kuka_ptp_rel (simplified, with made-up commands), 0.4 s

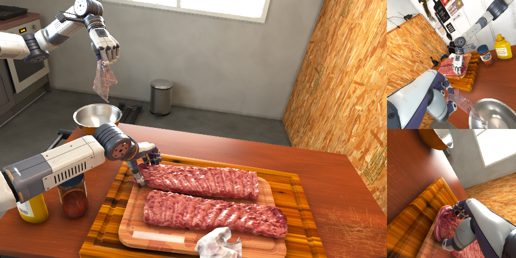R joints 67 -2 -71 55 -110 50 131, 655 149 1013, 38 0 -93, 1 100 0, 70, tips 14 5 124, 21 89 126, 4 91 125, -13 85 121, -27 85 109. L joints 7 68 25 109 102 -85 -28, 446 400 1224, 13 -14 -98, -68 71 -19, 0, tips 17 -38 106, 20 -49 108, 7 -46 62, -10 -43 56, -22 -42 51. Torso joints 826. Camera 789 -446 1590, -1 84 -55, 99 8 11

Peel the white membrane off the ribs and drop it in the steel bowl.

R: GRIP(54.6)
L: PTP_REL {A1 -5.01, A2 -4.26, A3 10.63, A4 2.00, A5 0.86, A6 -8.13, A7 -2.78}
